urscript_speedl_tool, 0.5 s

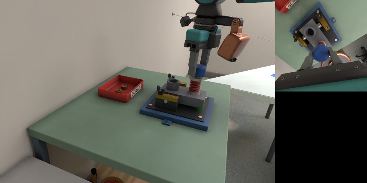R 190 196 581, 0 100 0, 74 0 68, 49. Camera 1190, 2 43 90, 100 -4 0

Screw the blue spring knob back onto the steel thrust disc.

speedl(in_tool([-0.001, 0.000, 0.005, 0.00, 0.00, 0.57]), a=5)
rq_move(171)
